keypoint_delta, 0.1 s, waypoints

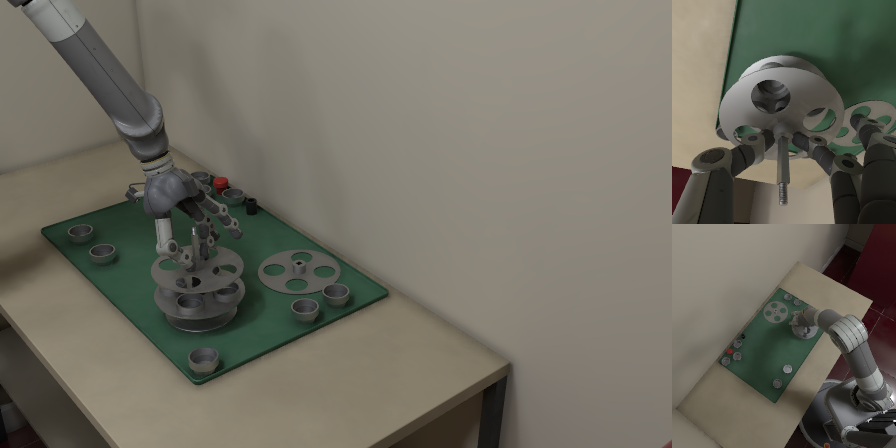R -266 859 1405, 31 94 -13, 47 -3 88, 21, tips 0 -24 175, 30 95 176, 0 20 177, -30 95 176. Base. Camera 999, 0 49 87, 100 0 0

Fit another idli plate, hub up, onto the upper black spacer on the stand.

R500499500507500513494501488t500512496i500500500m500483493r500500501
